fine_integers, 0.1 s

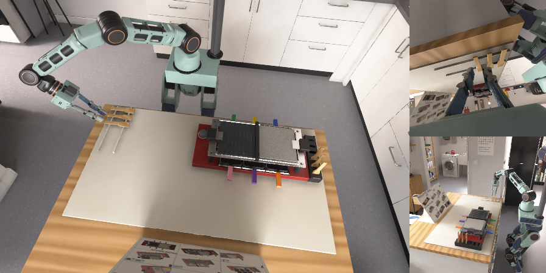R 423 -324 69, 0 71 -71, -100 0 0, 24. Base. Camera 1040 194 892, -57 -4 -82, -13 99 4
42346,-32393,6948,-17661,17546,7248,2412,0,0,0

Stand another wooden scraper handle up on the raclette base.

42300,-32304,6448,-17702,17530,7264,2409,1,2,0
